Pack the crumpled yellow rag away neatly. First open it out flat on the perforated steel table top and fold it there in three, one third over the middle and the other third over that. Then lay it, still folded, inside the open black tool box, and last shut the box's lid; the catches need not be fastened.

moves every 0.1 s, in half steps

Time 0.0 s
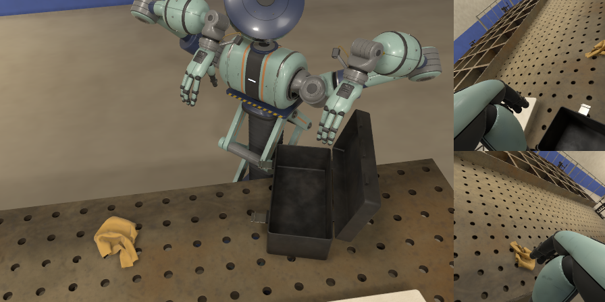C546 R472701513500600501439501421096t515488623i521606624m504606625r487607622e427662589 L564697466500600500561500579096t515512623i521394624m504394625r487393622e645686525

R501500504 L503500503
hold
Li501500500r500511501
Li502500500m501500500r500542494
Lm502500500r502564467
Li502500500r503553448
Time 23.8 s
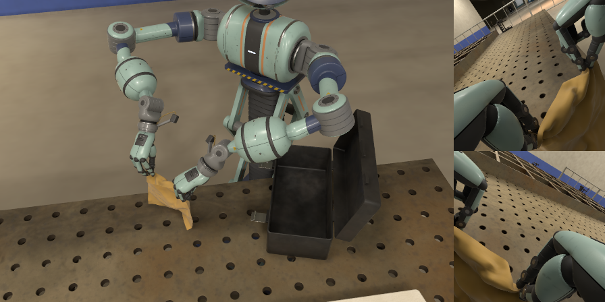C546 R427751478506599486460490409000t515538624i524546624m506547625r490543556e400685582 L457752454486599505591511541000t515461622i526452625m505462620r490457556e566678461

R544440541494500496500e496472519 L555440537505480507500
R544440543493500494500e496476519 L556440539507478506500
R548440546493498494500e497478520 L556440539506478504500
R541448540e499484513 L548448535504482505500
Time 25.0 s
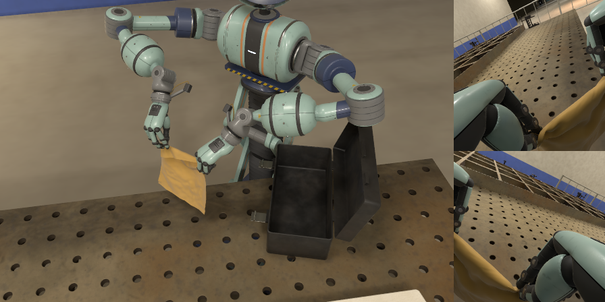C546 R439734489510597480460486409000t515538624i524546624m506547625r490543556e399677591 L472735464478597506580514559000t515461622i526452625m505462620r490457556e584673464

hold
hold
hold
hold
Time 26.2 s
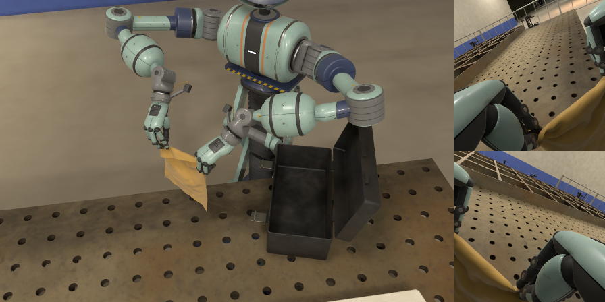C546 R439735489510597480460486409000t515538624i524546624m506547625r490543556e399677591 L472735464478597506580514559000t515461622i526452625m505462620r490457556e584673463

hold
hold
hold
hold
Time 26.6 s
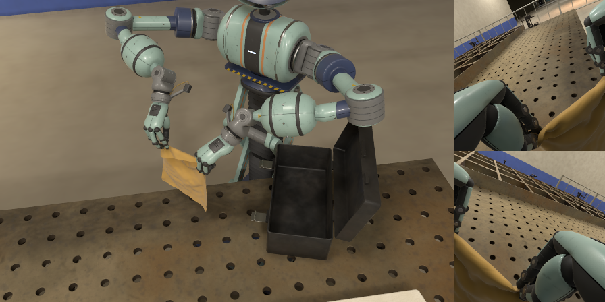C546 R439735489510597480460486409000t515538624i524546624m506547625r490543556e399677591 L472735464478597506580514559000t515461622i526452625m505462620r490457556e584673463

hold
hold
hold
hold
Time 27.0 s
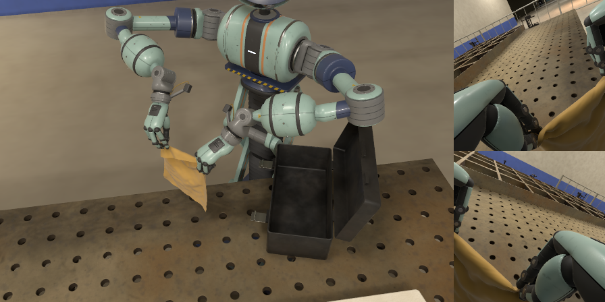C546 R439735489510597480460486409000t515538624i524546624m506547625r490543556e399677591 L472735464478597506580514559000t515461622i526452625m505462620r490457556e584673463

hold
hold
hold
hold
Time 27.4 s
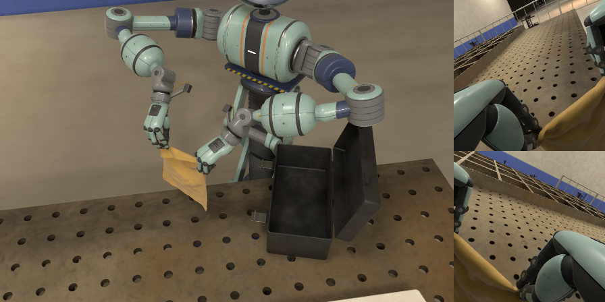C546 R439735489510597480460486409000t515538624i524546624m506547625r490543556e399677591 L472735464478597506580514559000t515461622i526452625m505462620r490457556e584673463

hold
hold
hold
hold
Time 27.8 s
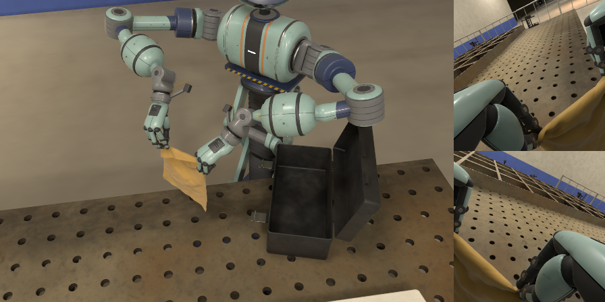C546 R439735489510597480460486409000t515538624i524546624m506547625r490543556e399677591 L472735464478597506580514559000t515461622i526452625m505462620r490457556e584673463

hold
hold
R512528515507504497500 L512528515503492492500
R518558525515508494500 L521558526509486486500
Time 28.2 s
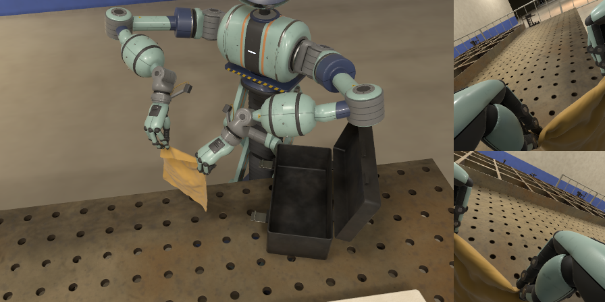C546 R439735489510598481460486409000t515538624i524546624m506547625r490543556e399678590 L472735464479598506579514559000t515461622i526452625m505462620r490457556e584673463

R517566523517508494500 L518568525509486486500
R513562517513508495500 L511562517506490489500e458522490
R504554505 L505554507503494492500e460522492
R496548495 L499548496e465528492
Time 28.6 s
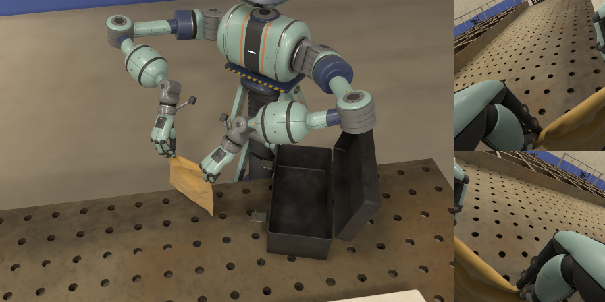C546 R442750493513599490454498411000t515538624i524546624m506547626r490543556e399683586 L475751468488599511574502567000t515461622i526452625m505462620r490457556e579678461

R491546488502500499500 L491548488e469528492
R485546482 L486546480e466526494
R476546471501500502500 L478546472
R470546462 L471546464497500499500
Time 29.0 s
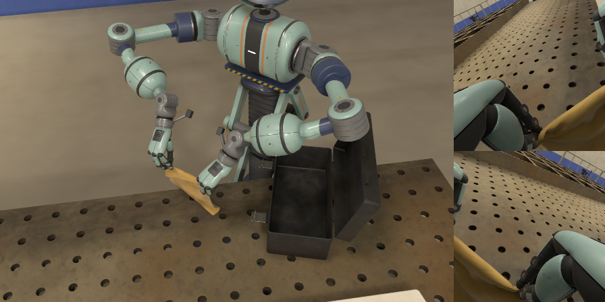C546 R438761489513599492454499411000t515538624i524546624m506547626r490543556e400689583 L472761464488599511574501567000t515461622i526452625m505462620r490457556e574683460

R468548456 L468550456
R466548455501500502500 L466548455
R463548454 L465548453497500499500e434532502
R465548453499500503500 L465548453e433532504
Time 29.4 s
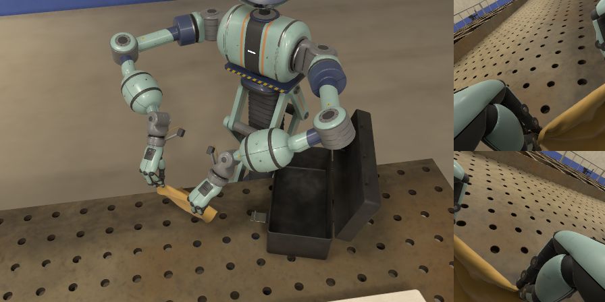C546 R432771480512599492455499411000t515538624i524546624m506547626r490543556e402695577 L465771454489599510574501567000t515461622i526452625m505462620r490457556e565689460

R465548453499502503500 L466548455e432534507
R464550456501502504500 L466550457497500499500e431538509
R464544456 L466546457e428538515
R466548457 L469550458497500499500e425544518
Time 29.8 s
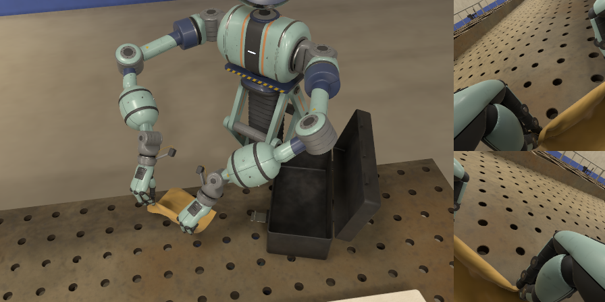C546 R422783468511599493454499411000t515538624i524546624m506547626r490543556e407702568 L456784443491599509574501567000t515461622i526452625m505462620r490457556e553695461

R469540458499500503500 L470540460497498499500
R471536464 L473536463497498499500
R473534468501500502500 L474534467497500499500e437556526
R475524469501500504500 L476524471e446562527
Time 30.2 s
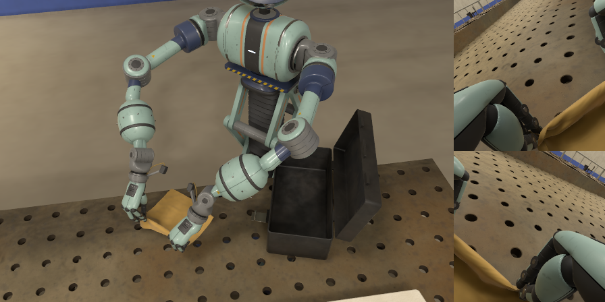C546 R415792458510599494454499411000t515538624i524546624m506547626r490543556e415708560 L448792433492599508574501567000t515461622i526452625m505462620r490457556e543703465

R483522477 L483522477497500499500e451558529
R487520483 L490522485
R497524497 L499524498
R507522508 L506522510
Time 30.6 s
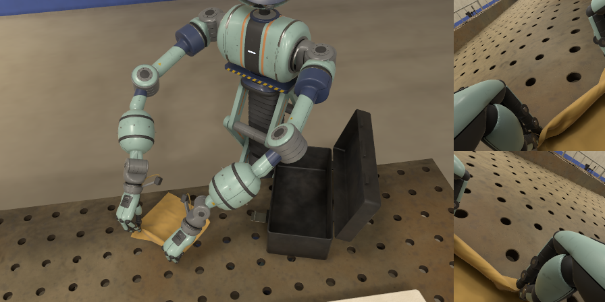C546 R411798452509599494454499411000t515538624i524546624m506547626r490543556e421714555 L444798427493599507574501567000t515461622i526452625m505462620r490457556e537710468

R509512514 L508512514
hold
hold
hold
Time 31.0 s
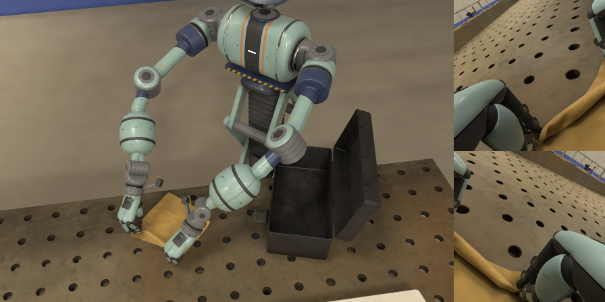C546 R411800453508599494454499411000t515538624i524546624m506547626r490543556e422715554 L444800428492599507574501567000t515460622i526452625m505462620r490457556e536711468

Rt504528487i495490495m499488492 Lt503480491i494513494m500502498r500500501
Rt502511495i499503500m500502497r500498504 Lt501494498i497501499m501489503r500501504
Rt501491499i500519501m501517500r500498508 Lt500511502i499484501m501473505r500501505
Rt500483501i501522501m501521501r500499507 Lt500517503i501481501m501469506r500503507
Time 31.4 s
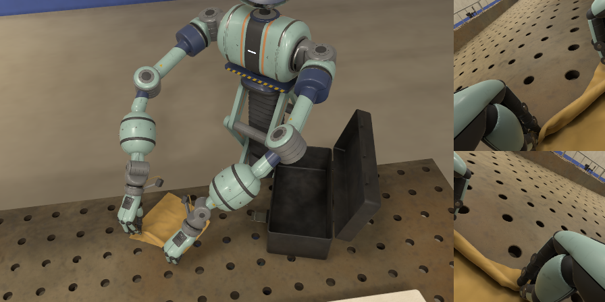C546 R411800453508599494454499411000t516540623i524552625m506552624r490541559e422715554 L444799428492599507574501567000t516459621i524448626m505456620r490458559e536711468

Rt499479501i500518500m500522500r500499506 Lt500522503i500481500m501474505r500502507
Rt499488501i499511500m500511500r500499504 Lt499519502i500485499m500485502r500501505
Rt500497500i499504500 Lt499515501i499493499m500490501
Rr500500501 Lt499511501i500498500m500492501
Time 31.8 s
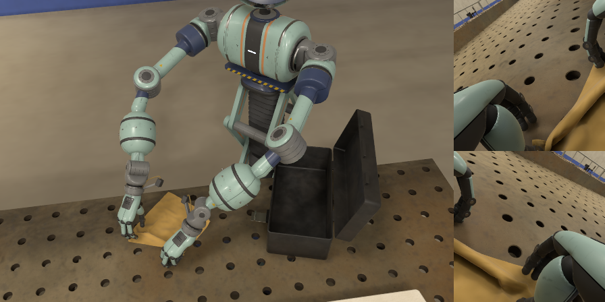C546 R411800453508599494454499411035t515522624i524571625m506572625r490540566e422715554 L444799428492599507574501567035t515479624i524428625m506430625r490460566e536711468

Li500501500
Li500502500
Lt499503500m501498500
Lt499502500m501499500
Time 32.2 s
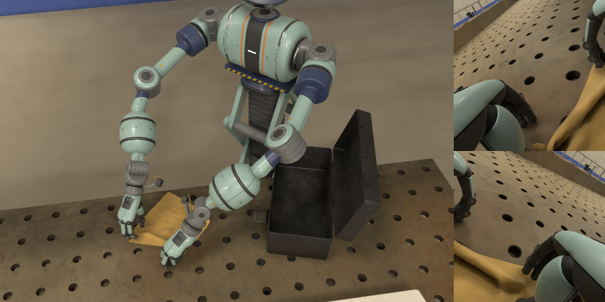C546 R411800453508599494454499411034t515523624i524571626m506571625r490540566e422715554 L444799428492599507574501567040t515483624i524429625m506426625r490460566e536711468

Lt499500500
Lm500501500
Lt499498500
Lt499498501m500502501
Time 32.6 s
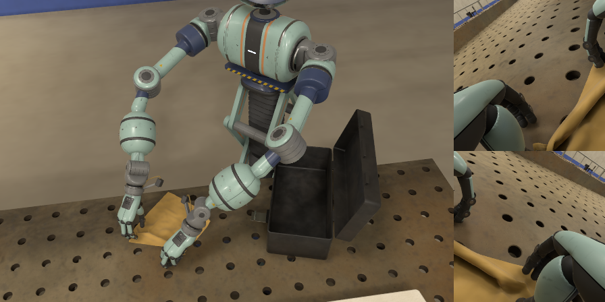C546 R411800453508599494454499411034t515523624i524571626m506571625r490540566e422715554 L444799428492599507574501567040t515482624i524429625m507426625r490460566e536711468

Lt499497501m500502501
Lt499496500m500503500
R506492510 L511502511t499495500
R505486509 L511496511t500494500m499502500
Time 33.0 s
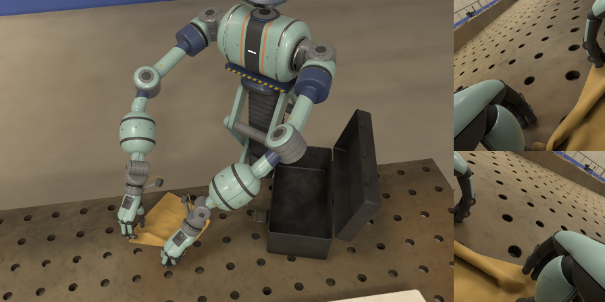C546 R411799453508599494454499411034t515523624i524571626m506571625r490540566e422715555 L444799428492599507574501567036t515480625i524429625m507429625r490460566e536711468

R505470509 L507478508
R507448508 L505452509t500497500
R509434512501500502500t500499500i500501500m500501500 L507434512498498501500t500501500i500498500m500498500
R512434519 L514434520499496498500t500502499e502468495
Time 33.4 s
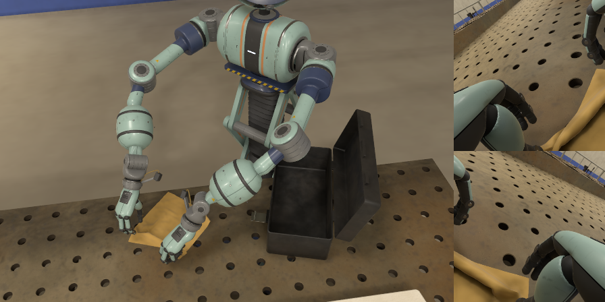C546 R411791453508600494454498411034t515523624i524571626m506571625r490540566e418708556 L445791428492599507574501567032t515476625i524429625m506429626r490460566e539705466

R521444533503500501500 L524442536500492496500i500499500e504462494
R527454548507502502500t500499500 L534452549500488494500e510460494
R533460558508502503500 L541460562500486494500t500501500
R537464563508502503500e485468516 L545464568499484492500
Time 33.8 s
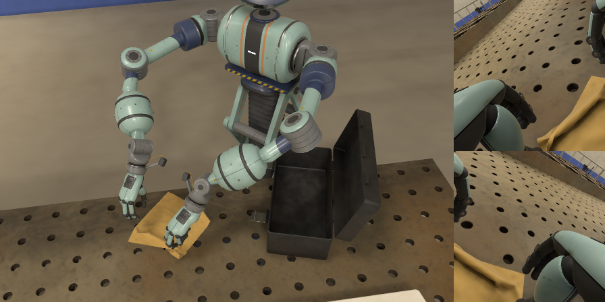C546 R416780461506600497454500411036t515522624i524572626m506572625r490540566e411699563 L451781437495600506568499573035t515478624i524428625m506428626r490460566e546694463

R537464563507504502500 L546464570501482491500
R537466563509504501500 L548466569501482491500
R538470567510502503500 L549470571502482489500
R538466565510502503500 L546466570502482489500e495476504
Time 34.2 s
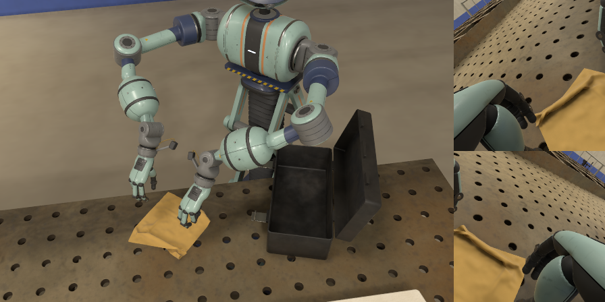C546 R423773475504600502451504413036t515521624i524572626m506572625r490540566e407690570 L461773451500600505557495582036t515478624i524428625m506428626r490460566e551686462

R528474549 L536472555502486493500e493478505
R514488527504500500500 L519486527500494496500e491494504
hold
L501500502
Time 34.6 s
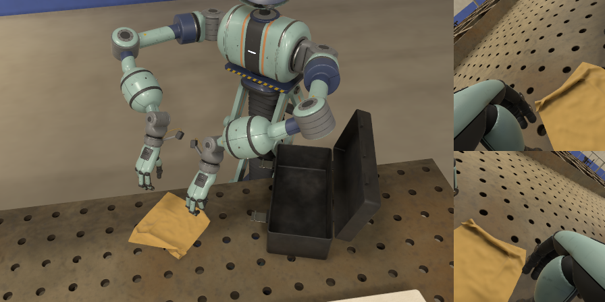C546 R427769482503600505451506413036t515521624i524572626m506572625r490540566e405687572 L466770458503600506552493585036t515478624i524428625m506428626r490460566e552682462

hold
L494514490498500501500t500497500i500503500m500504499
L477540468494500502500t500493500i500506500m500508499
L464560452493502505500t500490500i500509500m500511500
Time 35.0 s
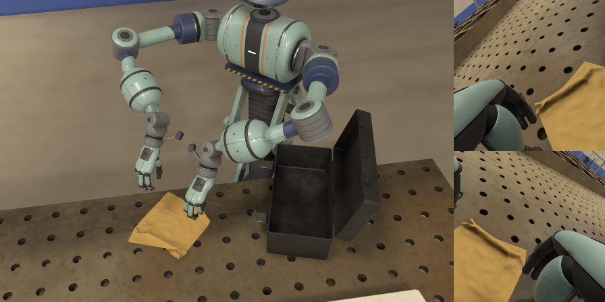C546 R427769481503600506451507413036t515521624i524572626m506572625r490540566e405687572 L463774455503600504552495585030t515476624i524430625m506431625r490460566e550686463

L461566444493502505500t501498500i500501500m500501500e449562511
L464566445493502505500t501488497i499506499m500505498r500500499
L467566453493502505500t500499500i500502500m500502500r500500501
L477564468t500498500i500504500
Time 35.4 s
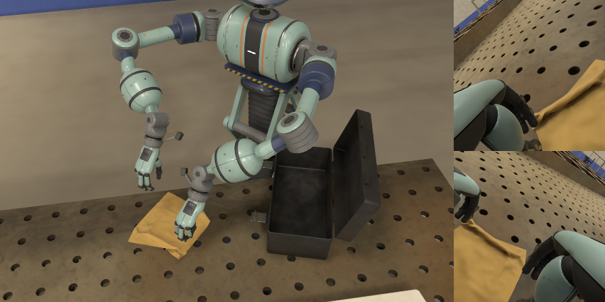C546 R426770481504600506451507413036t515521624i524572626m506572625r490540566e405687572 L454789442500600500554500584014t515466623i523437625m506438624r490460565e542697464

L491562486496500501500t500504501i500499500m500498501r500500501e459560522
L499552498t501489497i499506498m500505498r500500498e465550520
L503540503t500501500i500501500m500501500r500500499e472542517
L505526502t500500501i500499500
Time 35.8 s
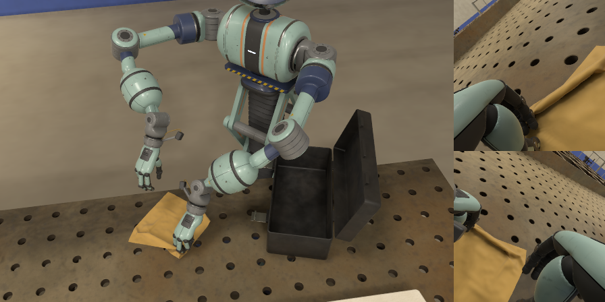C546 R427770481504600506451507413036t515521624i524572626m506572625r490540566e405687572 L452800440499600499554502584007t516463622i523441624m506441624r490460565e537705467

Lt500494498i500501500m500502499r500500499
Lt501485495i499505498m500506497r500500497
Lt502484494i499508498m500507497
L507514506t501490496i500504499r500500497
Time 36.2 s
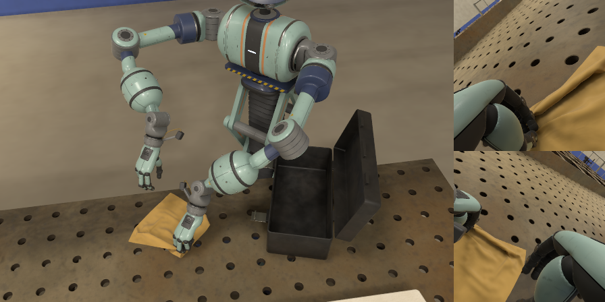C546 R427769481503600506451507413036t515521624i524572626m506572625r490540566e405687572 L452800439499600498553502584000t516456620i522444622m506445622r490460563e537706467

Lt501494498i500502500m500503500r500500497
Lt501496499i500501501m500502500
Lt500499500i500500501m500500501r500500497
L507512506t500501501i500499502m500499501r500500499
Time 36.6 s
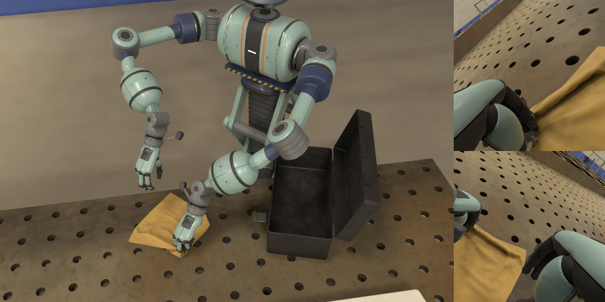C546 R427769481503600506451507413036t515521624i524572626m506572625r490540566e405687572 L452800439498600498553503584000t516456621i523445623m506445623r490460560e537706467

L506512504498500501500t500507502i501494502m500495502r500500502
L506510504t500513503i501490502m500490502r500500506
L505510502497500499500t500515503i501488502m500489502
L504510500497500499500t499512503i501493502m500493502r500500505
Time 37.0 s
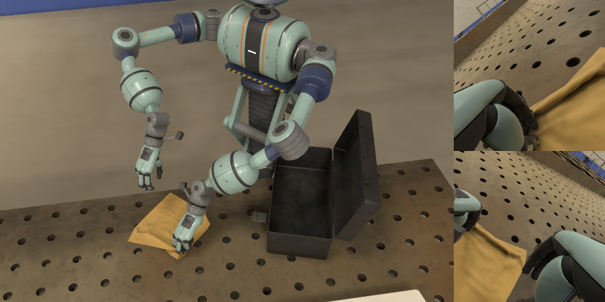C546 R427769481503600506451507413036t515521624i524572626m506572625r490540566e405687572 L451800439497600496553505584009t516462622i523438624m506438624r490460564e537706467

L504510500t499515503i501493502m500493502r500500502
L504510500t499520502i501490501m500491501
L504512500t499523502i500487501m500488501
L505512502t499518502i500495500m500495500
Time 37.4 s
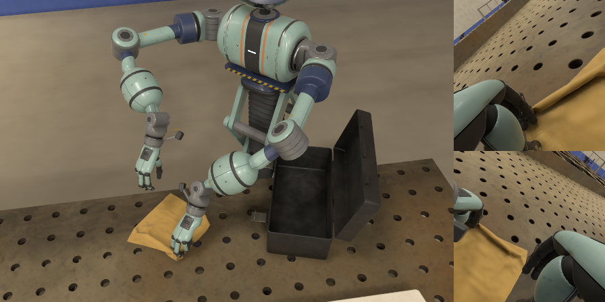C546 R427769481503600506451507413036t515521624i524572626m506572625r490540566e405687572 L451799438497600495553506584024t515469623i524431626m506431625r490460566e537706467

L505512502t499518502m500499500
L503512503502500499500t500519501i500500499m500500499
L503514503t500522500i500495500m500496500
L505514502501502497500t500517500i500498500m500498500
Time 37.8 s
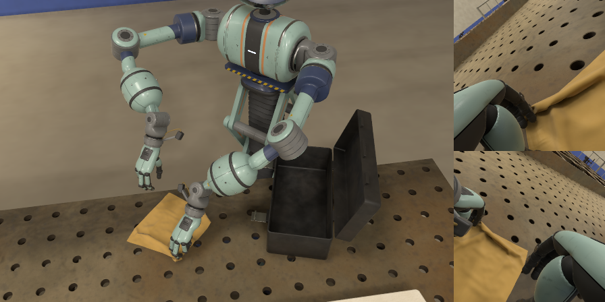C546 R427769481503600506451507413036t515521624i524572626m506572625r490540566e405687572 L450799436497600496553505585043t515484624i524426625m506426625r490460566e536706467

L505514502t500516499i500496500m500496500
L503514503t501515499i500495500m500494500
L503514503500500500500t501513499i500493500m500493500
L505512502t501509500m500494500
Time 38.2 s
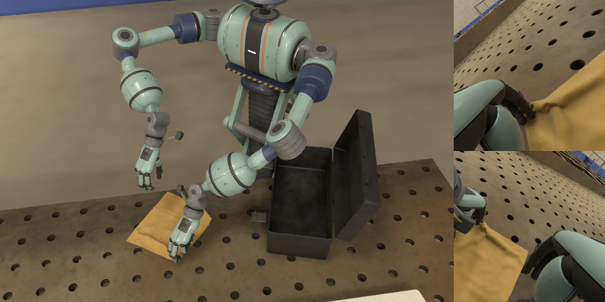C546 R427769481503600506451507413036t515521624i524572626m506572625r490540566e405687572 L449799436498600497554503584064t514499623i524420626m506420625r490460566e535706468

L505512502t501507500i500493500m500492500
L503512501t501506500i500491500m500490500
L503512501t501504500i500491499m500490500
L503510501500500500500t502504500i500493500m500489500
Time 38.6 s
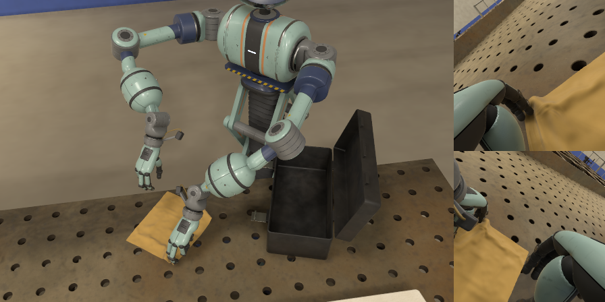C546 R427769481503600506451507413036t515521624i524572626m506572625r490540566e405687572 L449799435498600497554503584076t514504623i524412626m506413625r490460566e535707468

L504510500t502505500i500495500m500488500
L503510501t502503500m500489500
L503510501t502501500m500491500
L503510501t501503500i500495500
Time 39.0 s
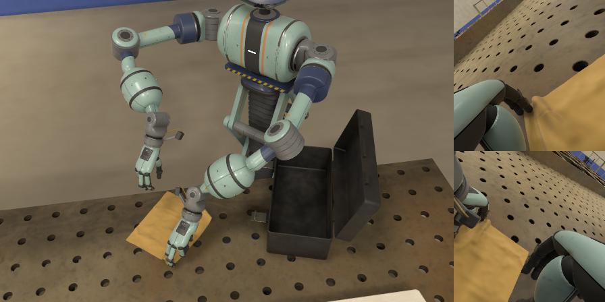C546 R427769481503600506451507413036t515521624i524572626m506572625r490540566e405687572 L448800434499600498554502584090t515508623i524407626m506400625r490460566e534707468

L503508501t502503500i500493499m500500501
L503508501i500492499m500501500
L503508501t501500500i500494499
L503504501t501498501i500498500m500501500
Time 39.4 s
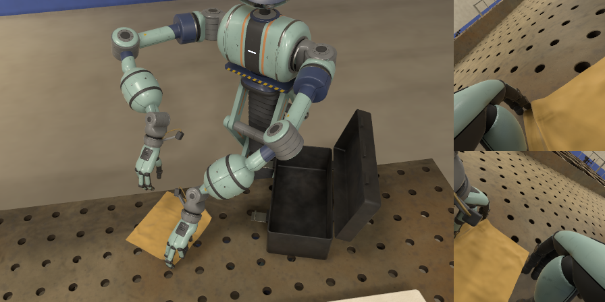C546 R427769481503600506451507413036t515521624i524572626m506572625r490540566e405687572 L448800432499600498554503584096t515512623i524398625m506400625r490460566e534708469

L503494501t501496501i500502500
L501476502t501495502i500503501
L501454502t500495501e486484503
L505442509500500500500t499495501i500504500m500504500
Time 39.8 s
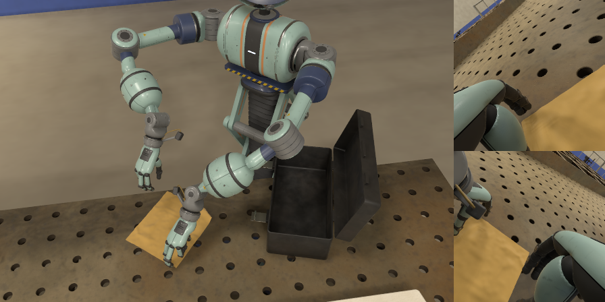C546 R426770481504600506451507413036t515521624i524572626m506572625r490540566e405687572 L447795432499600498554503584092t516508624i524400625m506401625r490460566e534704468

L515444522502500499500t499492500i500507500m500507500
L525454538504500499500t499491500i500509500m500510500
L532462550505500496500t499490500i500510500m500511500
L537468558505502496500t500490500i500511500m500511500e514476492
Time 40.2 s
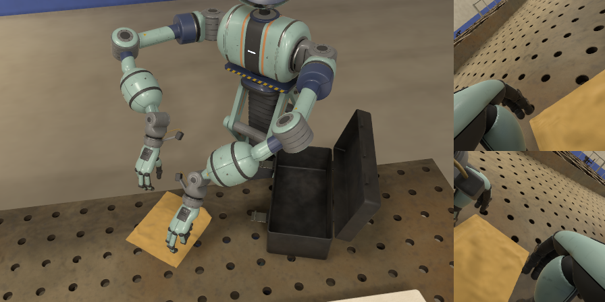C546 R427769481504600506451507413036t515521624i524572626m506572625r490540566e405687572 L451785439499600500554501584072t515497625i524410626m506411625r490460566e540696465

L540470564505502496500t500490500i500511500m500511500e513476495
L542470565505500496500t500491500i500511500m500511500e518476495
L540470564507500495500t500491500i500511500m500510500
L533480552t500491500i500505500m500505500
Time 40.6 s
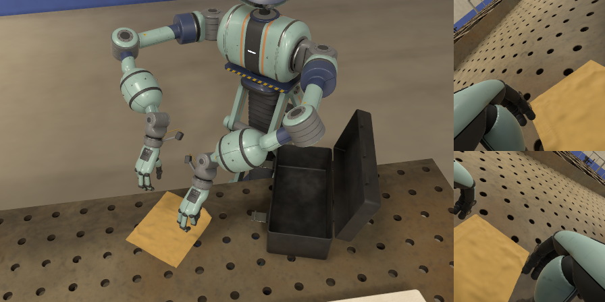C546 R427770481504600506451507413036t515521624i524572626m506572625r490540566e405687572 L460779452502600503555496584047t515486625i524424626m506424625r490460566e547689463

L514486527t500501500m500501500
Lt501489498i499507499m500507498r500500499
L503500501t500500499i500502500m500502500r500500501
Lt500496500r500500501
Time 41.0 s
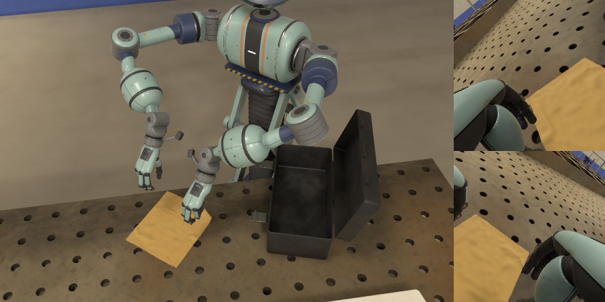C546 R427770481503600506451507413036t515521624i524572626m506572625r490540566e405687572 L461777455503600504555495584033t516478624i523430625m506430624r490460566e548687463

Lr500500501
R503506503 L503502503
R500540496497502503500 L502524506496498501500
R496580489493502505500 L502548510494496502500
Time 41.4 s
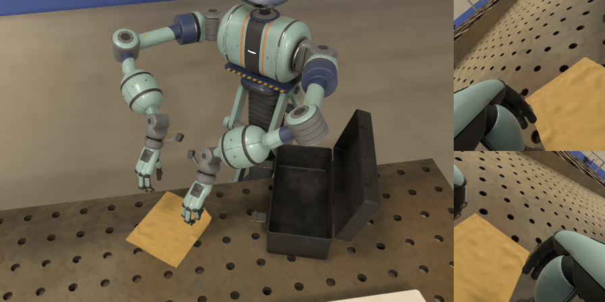C546 R426773480503600505450505413036t515521624i524572626m506572625r490540566e406689571 L461779455502600503554496584036t515479625i524428626m506428625r490460567e548689463

R495600487491502505500 L502562510493494503500
R496596489491504505500 L501562508493494505500
R500586496 L503564507e470550511
R501570502496500501500 L505560507e473546513
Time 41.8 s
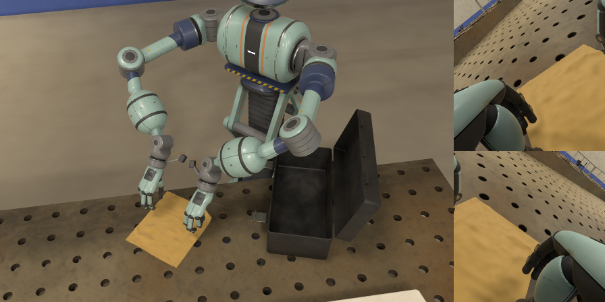C546 R425794477500600500449500414036t515521624i524572626m506572625r490540566e409704567 L461793456500600500551501586036t515479625i524428626m506428625r490460567e544699464

R501550504 L504548505498500501500e475542512
R501534504 L503534503
R503518503 L503518503
hold
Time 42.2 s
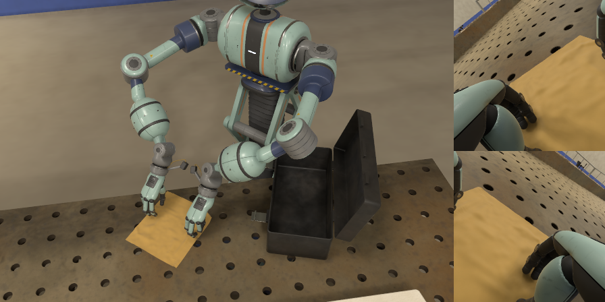C546 R425801477499600499449498414035t514522624i524572626m506572625r490540566e410709566 L461799457499600499551501586036t514479624i524428626m506428625r490460567e542703465

R501508502
hold
Rt501500501i500497500m500499500 Lt501498500i500502500m500501500
Rt501504500i500494499m500495500 Lt501495500i500505500m500505500
